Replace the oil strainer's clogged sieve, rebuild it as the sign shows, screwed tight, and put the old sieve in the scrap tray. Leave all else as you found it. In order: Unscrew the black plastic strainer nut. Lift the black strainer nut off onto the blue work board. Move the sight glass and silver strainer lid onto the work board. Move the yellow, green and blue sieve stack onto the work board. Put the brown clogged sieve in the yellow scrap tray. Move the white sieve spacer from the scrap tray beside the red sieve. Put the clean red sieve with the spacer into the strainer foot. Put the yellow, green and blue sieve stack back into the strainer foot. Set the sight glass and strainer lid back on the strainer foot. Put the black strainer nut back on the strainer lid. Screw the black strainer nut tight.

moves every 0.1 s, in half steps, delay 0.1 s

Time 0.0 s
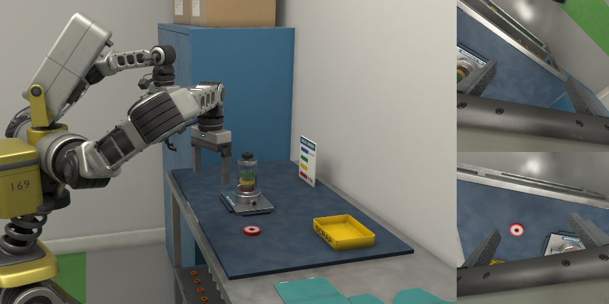C516 R491603553500600500436500577110e468548485 L453586624500600500436500577110e390544656

hold
B500500497
B501500491
B502500482
B502500472
R500500498 B503500463
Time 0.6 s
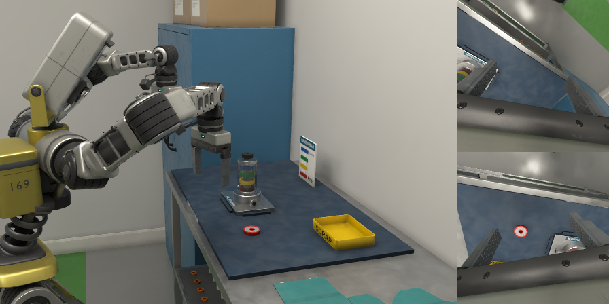C516 R491603549500600500439500580110e467548482 L456586622500600500439500579110e393544656

L500500498 B504500454
B505500447
L502500498 B505500440
R500500498 B505499434
B506499429
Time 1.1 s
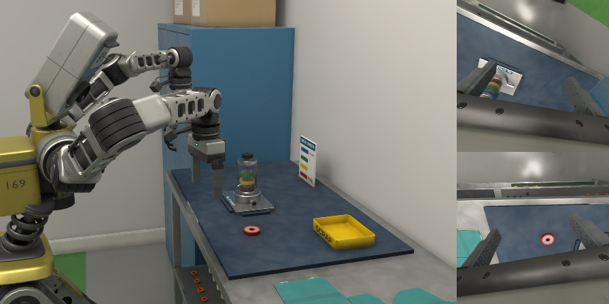C516 R488603525500600500459500591110e448549465 L470586603500600500458500591110e417544650

B506500425
B506500422
B507499420
B507499419
B507500420
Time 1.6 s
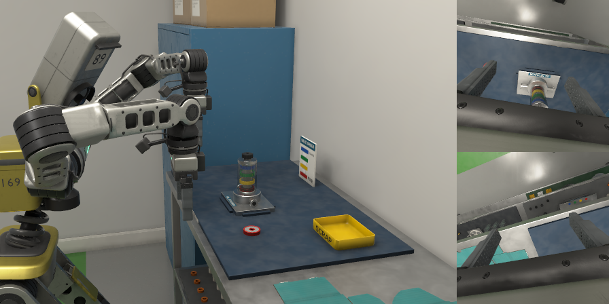C516 R476603495500600500487500599110e420549449 L482586575500600500487500599110e445544636

B506500421
B506499423
B506499427
B506500431
B505500437
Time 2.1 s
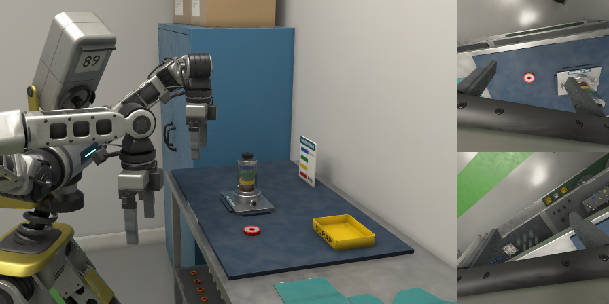C516 R456603471500600500516500599110e389549443 L484586546500600500516500599110e466544615

B505500443
B504500450
B504500458
B503500467
R502500501 L502500501 B502500476
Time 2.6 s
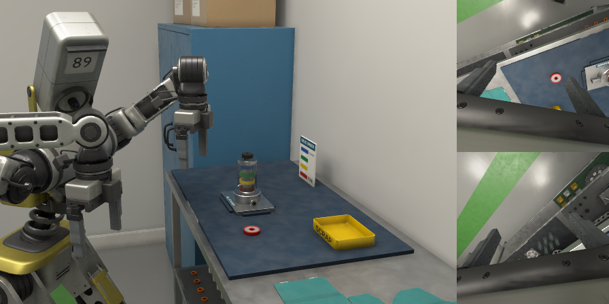C516 R441603460500600500532500595110e372549443 L482585529500600500532500595110e475544601

B501500485
R502500501 L500500503
R502500501
hold
hold
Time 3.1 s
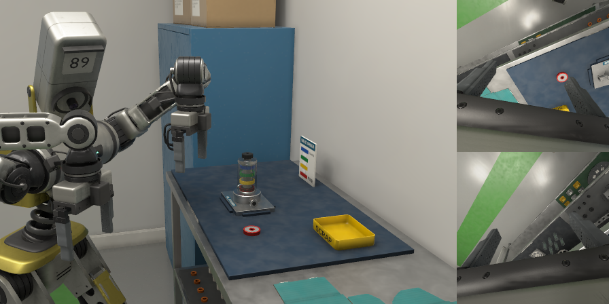C516 R438603458500600500536500593110e367549444 L481586526500600500535500594110e477544597

hold
E507500
E528498
E558496
E591494
E619492
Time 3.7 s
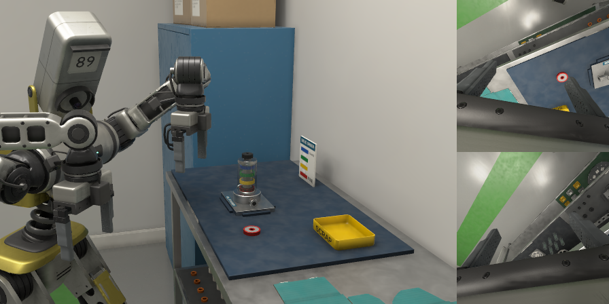C516 R438603458500600500536500593110e367548444 L481586526500600500535500594110e477544597

E638490
E645490
E640490
E623492
E595493
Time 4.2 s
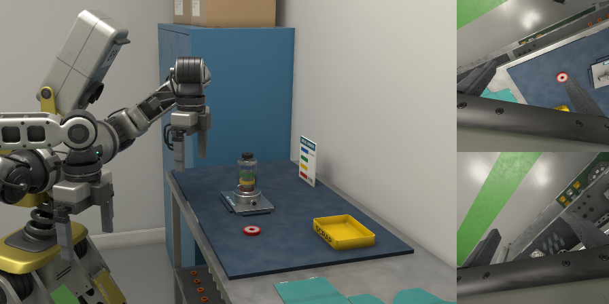C516 R438603458500600500536500593110e367548444 L481586526500600500535500594110e477544597

E559496
hold
hold
hold
hold
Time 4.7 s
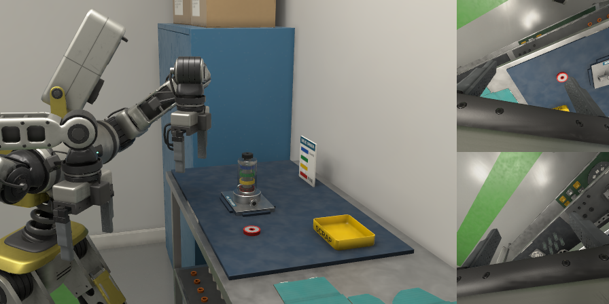C516 R438603458500600500536500593110e367548444 L481586526500600500535500594110e477544597

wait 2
L507502514500498500500
L513502530500496500500
L525504556500494500500
L535506575500492500500
L540508588500490500500
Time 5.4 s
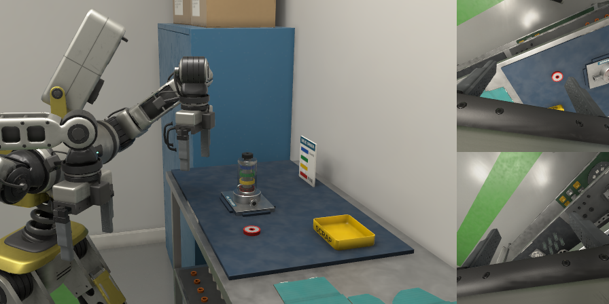C516 R438603458500600500536500593110e367549444 L485586535500600500532500595110e480545608

L543508595500490500500e503512587
L543508595502490500500e497512586
L543506595502490500500e497518580
L543508593500490500500e494524577
L545508595500490500460e490526574
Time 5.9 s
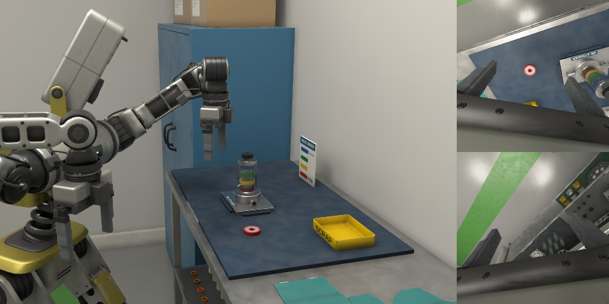C516 R438603458500600500536500593110e367549444 L497588560500600500523500597110e480550631

L545506595500488500460e487526569
L543508595502488500460e484524564
L543510595502490500482e482526557
L543508593500490498500e481526553
L542506591500490498500
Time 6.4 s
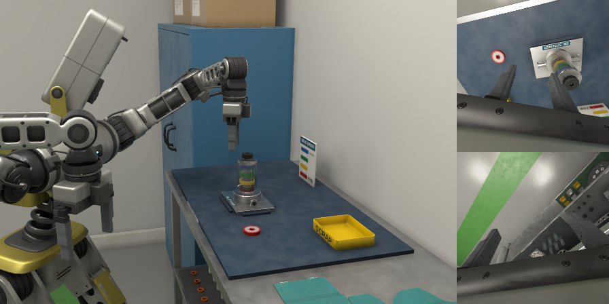C516 R438603458500600500536500593110e367549444 L509591586500600500513500599052e475558648

L538506581500490500500
L528506561502492500500
L519504540
L508500518
L503500505
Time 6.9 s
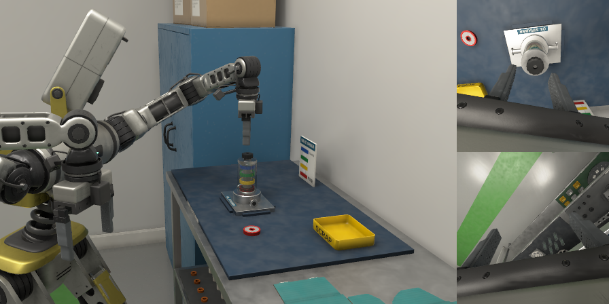C516 R438603458500600500536500593110e367549444 L517592603500600500506500600052e472562655

hold
hold
L500506498500506500500
L500514498500514500500
L500522500500522500500
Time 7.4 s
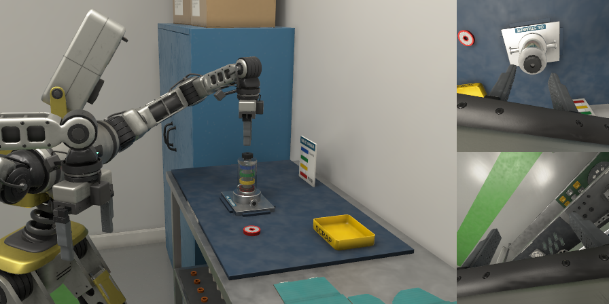C516 R438603458500600500536500593110e367549444 L517593603500600501511499599052e473563655

L500526500500528500500
L500528500500532500500
L500528498500532500500
L500526498498530500500
L500524500500526500500e496504507
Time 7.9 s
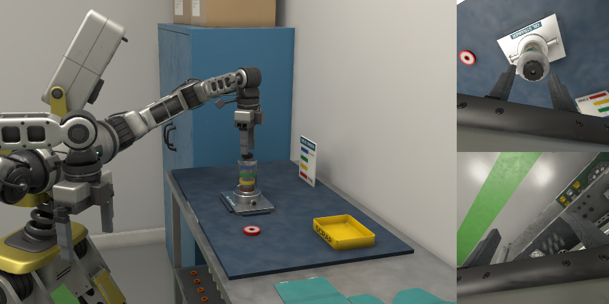C516 R438603458500600500536500593110e367549444 L517601603500600500539500592052e473566657

L500520502500516500500
L500516500500508500500
hold
hold
L500500500500500500460
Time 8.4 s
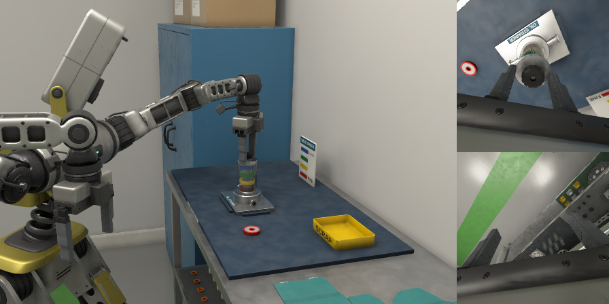C516 R438603458500600500536500593110e367548444 L517604603500600500546500589052e472567657

L500500500500500500460
L500500500500500500460
L500500500500500500490
L500500500500498500490
L500500500500488500490
L500500500500474500500
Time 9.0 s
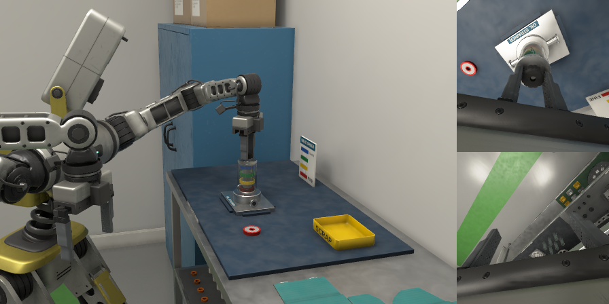C516 R438603458500600500536500593110e367548444 L517604603500600500545500589032e472567657

L500500500500456500500
L500500500500438500500
L500500500500418500500
L500500500500402500500e496490499
L500500500500394500500
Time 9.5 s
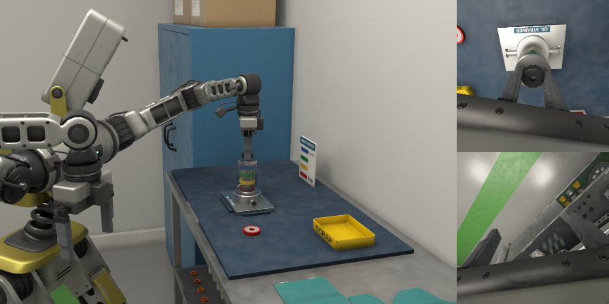C516 R438603458500600500536500593110e367548444 L517604603500600500490500600032e472567657

L500500500500392500500
L500500498500392500500
L500500498500392500500e496490499
L500500498500392500500
L500500498500392500500
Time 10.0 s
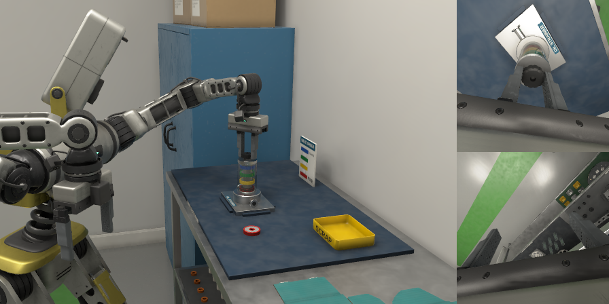C516 R438603458500600500536500593110e367549444 L517604604500600500407500536032e471564657

L500500498500392500500
L500500498500392500500e496490499
L500500498500392500500
L500500498500390500500
L500500498500390500500
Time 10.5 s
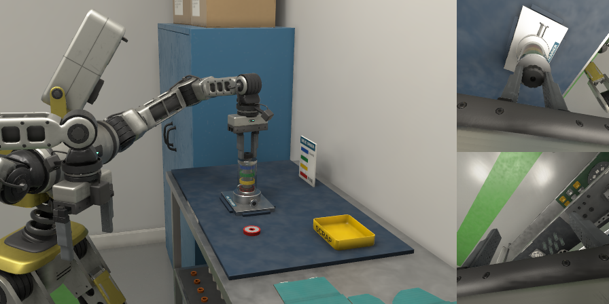C516 R438603458500600500536500593110e367549444 L517604603500600500421500439032e471563657

L502500499500392500500e496488499
L502500499500392500500
L502500499500392500500
L502500499500392500500e494490499
L502500499500392500500
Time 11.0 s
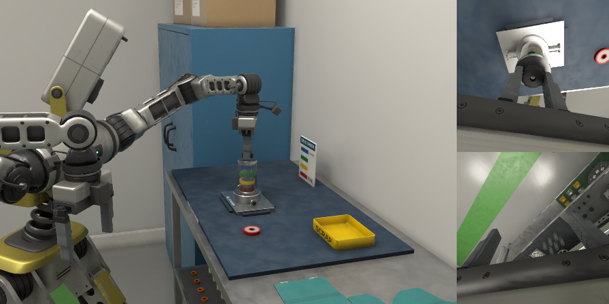C516 R438603458500600500536500593110e367549444 L517604603500600500510500400032e470560657

L502500499500392500500
L502500500500392500500
L502500500500392500500e494486499
L502500500500392500500
L502500500500392500500
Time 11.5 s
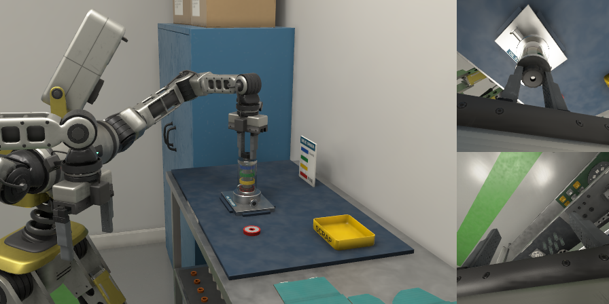C516 R438603458500600500536500593110e367548444 L517604603500600500589500455032e468557656

L502500500500392500500e502502500
L502500500500392500500
L502500500500398500500
L500500500500436500500
L500500500500478500500
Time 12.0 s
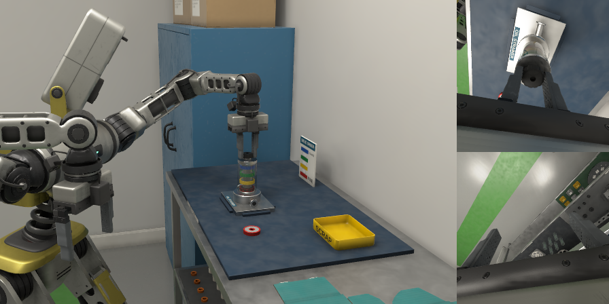C516 R438603458500600500536500593110e367548444 L517604603500600500591500540032e468557656

L500500500500496500500
hold
hold
L500500500500546500522
L500500500500594500500
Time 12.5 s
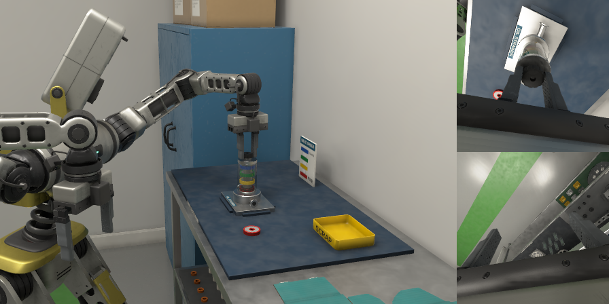C516 R438603458500600500536500593110e367548444 L517604603500600500595500530034e469558656

L500500500500610500500e502508500
L500500500500610500500
L500498500500610500500
L500500500500610500500
L500500500500612500500e504506501
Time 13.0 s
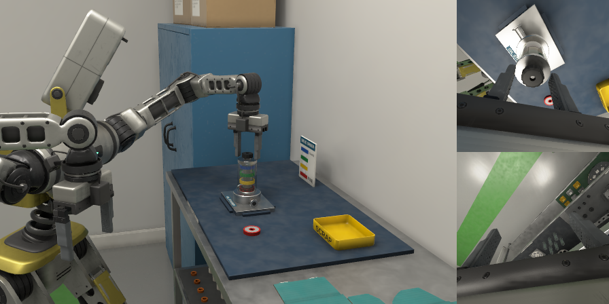C516 R438603458500600500536500593110e367549444 L517604603500600500574500433054e470561657

L500500500500612500500
L500500500500610500500
L500502500500610500500
L500500500500610500500e502504500
L500500500500610500500
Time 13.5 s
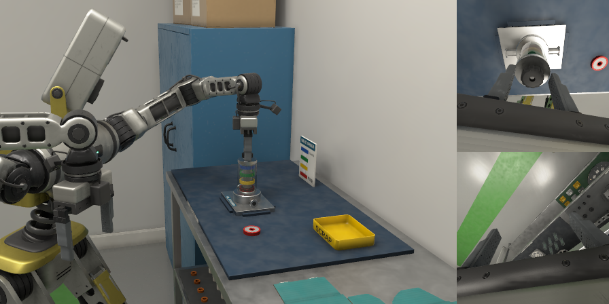C516 R438603458500600500536500593110e367548444 L517604603500600500490500400054e471563657

L500500500500612500500
L500500500500612500500
L500500500498610500500e500504502
L500500500500610500500
L500500500500610500500
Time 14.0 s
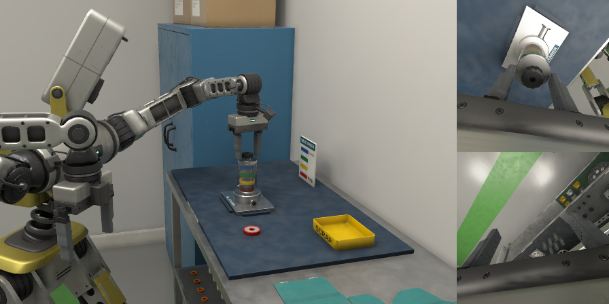C516 R438603458500600500536500593110e367548444 L517604603500600500405500468054e471564657

L500500500500610500500
L501500502500610500500e500504502
L500500500500612500500
L500500498500612500500
L500500500500610500500
